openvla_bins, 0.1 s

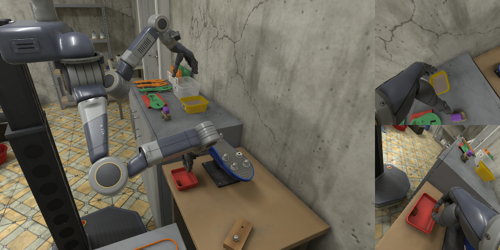R -1 168 844, 0 89 47, -40 -43 81, 4, tips 16 34 124, 16 60 125, 7 46 63, -10 43 56, -22 42 51. L -10 -239 983, 0 88 47, -86 24 -46, 96, tips 15 12 123, 21 -106 124, 4 -106 125, -13 -107 122, -28 -104 102. Base. Camera 608, 0 -89 -47

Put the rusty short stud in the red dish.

127 134 131 128 128 128 0 128 128 128 128 128 128 128 128 128 128 128 128 128 128 128 128 128 128 128 128 128 255 128 128 128 128 128 128 128 128 128 128 128 128 128 128 128 128 128 128
